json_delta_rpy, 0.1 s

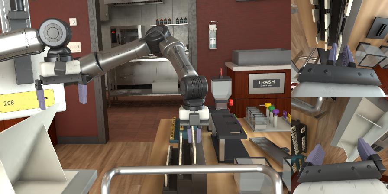R 552 45 357, 0 0 -100, 0 -100 0, 94. L 548 468 170, 0 0 -100, 57 82 0, 18. Base. Camera 1329 -110 508, -87 45 -19, 46 89 -5

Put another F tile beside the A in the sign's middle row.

{"left": {"position": {"x": -0.3, "y": -1.0, "z": -8.1}}}
